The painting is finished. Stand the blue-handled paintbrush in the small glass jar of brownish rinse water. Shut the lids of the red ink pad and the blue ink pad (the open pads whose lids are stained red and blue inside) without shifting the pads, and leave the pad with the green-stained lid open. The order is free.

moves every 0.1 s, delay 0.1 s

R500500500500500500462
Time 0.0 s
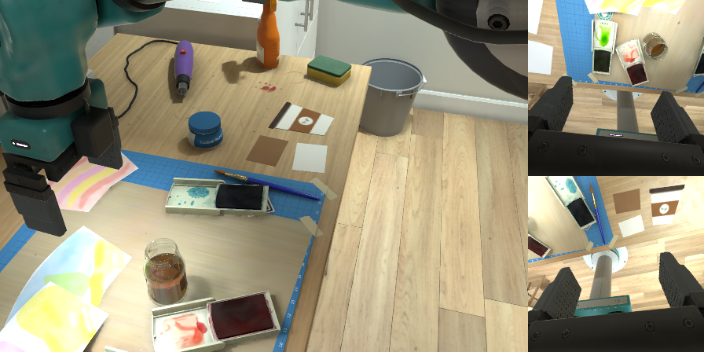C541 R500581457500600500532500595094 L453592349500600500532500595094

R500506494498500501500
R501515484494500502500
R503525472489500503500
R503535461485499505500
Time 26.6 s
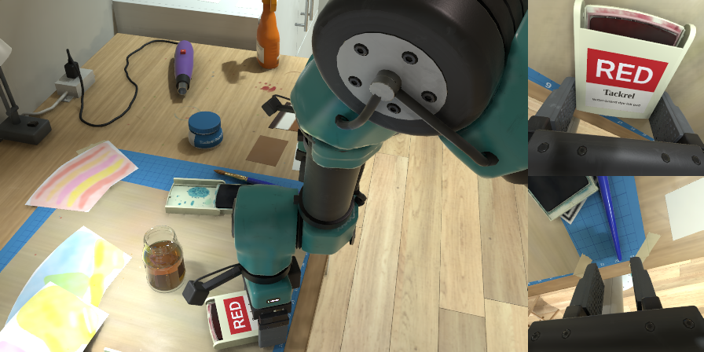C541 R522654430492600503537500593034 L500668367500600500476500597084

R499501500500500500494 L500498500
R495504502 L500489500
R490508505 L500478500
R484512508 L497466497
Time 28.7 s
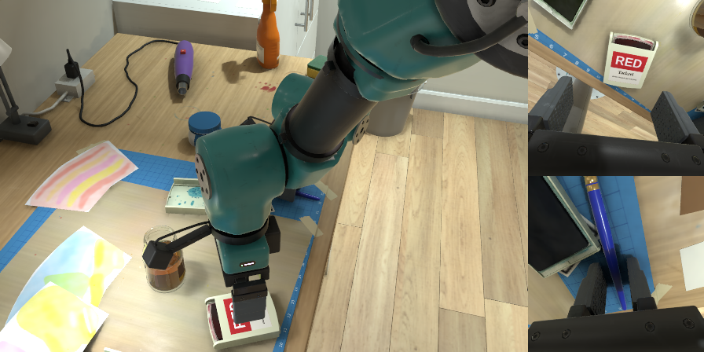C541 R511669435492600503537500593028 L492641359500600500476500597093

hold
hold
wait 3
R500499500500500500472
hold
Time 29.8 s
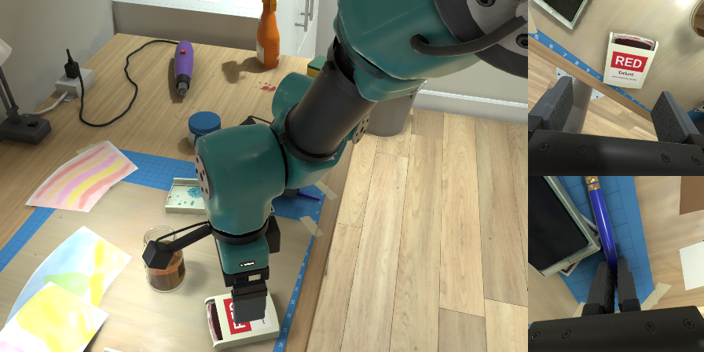C541 R511668435492600503537500593008 L492641359500600500476500597093

hold
hold
R500487500 L499495498
R499474500 L498490497500501500500
R496467496498502499500 L498487496
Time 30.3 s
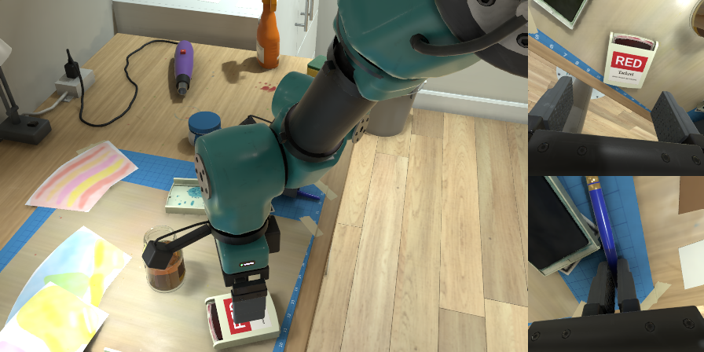C541 R511666435492600503537500593008 L492640358500600500476500597093

R494466493495504497500 L497487496500501500500
R493465490494505497500 L497486495500501500500
R490469486492508496500 L497487495500502500500
R487473481489510495500 L498487496
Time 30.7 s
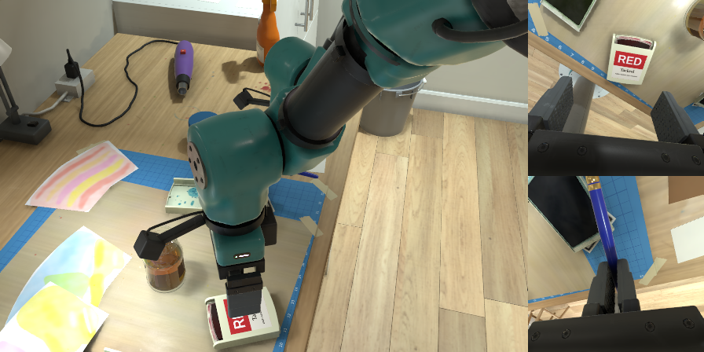C541 R509651432494600497542505591008 L491634356500600500478500598093

R485476478486511495500 L498488496500501500500
R481471475483513494500 L498488496
R477466470481516493500 L498490497500501500500
R475462467479517492500 L499494498
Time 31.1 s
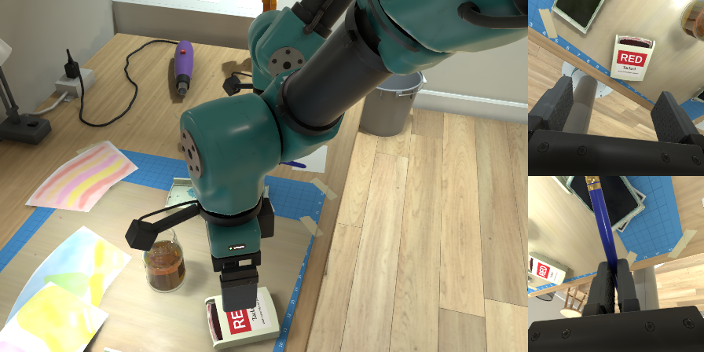C541 R502639423500598478557518580008 L490629355500600500480500598093

R475462468479517492500
R475464468479518493500
R475466468478518493500
R474470469478518492500
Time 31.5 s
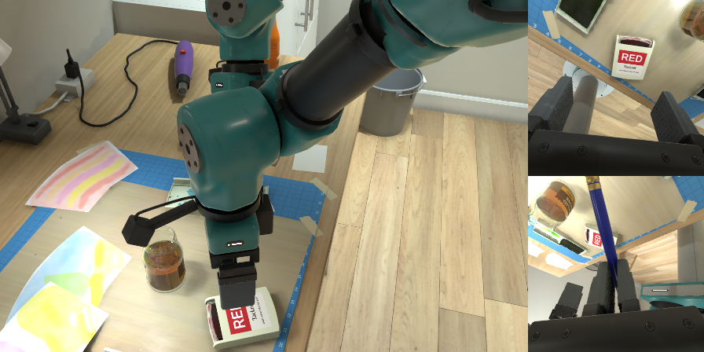C541 R491621406500584446580532550008 L490627354500600500481500598093

R474474470479518492500
R474478470479518493500
R473482470478518493500
R473486470478518492500
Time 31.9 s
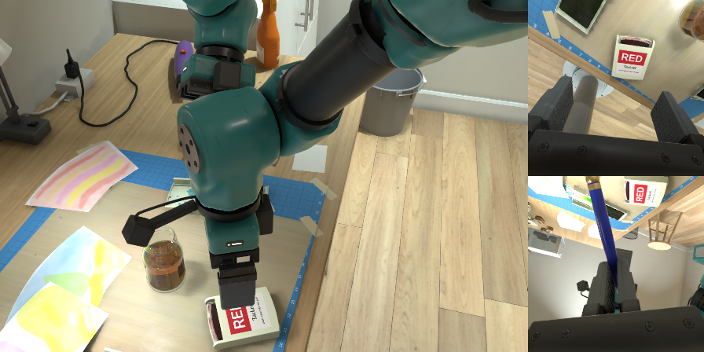C541 R481610394493566425592533520008 L490627354499600500481500598093

R473487471478518492500
R473488472479518493500
R475489475481517493500
R480492479484514494500
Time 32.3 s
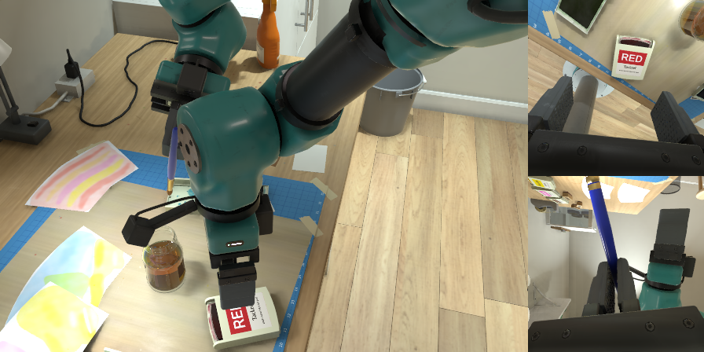C541 R470604381478542412596523487008 L490627354499600500481500598093

R486495486489509496500
R492498493494505498500
R497500498498502499500
hold
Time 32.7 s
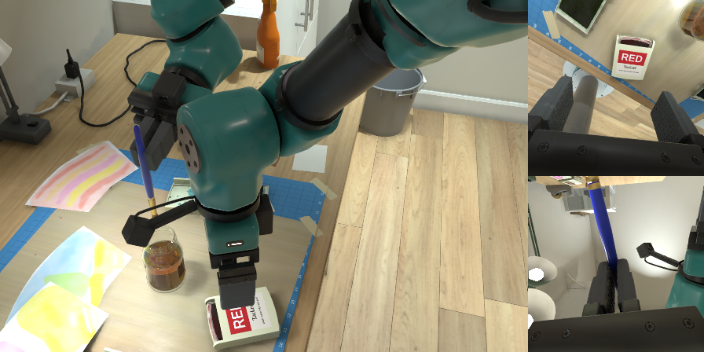C541 R463601373467528410594513469008 L490627354500600500481500598093

hold
R502512498
R503524496
R502531499
